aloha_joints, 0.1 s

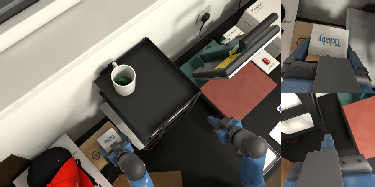R joints 8 17 136 0 -107 0, 553 -278 918, 70 -9 -71, -13 -99 0, 0. L joints -14 37 81 -10 -74 12, 766 85 837, 71 0 -71, -1 -100 0, 94. Torso joints 485. Camera 555 106 1891, 26 -23 -94, -66 -76 0
[-0.242, 0.639, 1.421, -0.173, -1.292, 0.216, 1.00, 0.133, 0.291, 2.371, 0.003, -1.876, -0.003, 0.00, 0.485]

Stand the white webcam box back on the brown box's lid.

[-0.253, 0.585, 1.577, -0.177, -1.396, 0.207, 1.00, 0.133, 0.291, 2.371, 0.003, -1.876, -0.003, 0.00, 0.485]
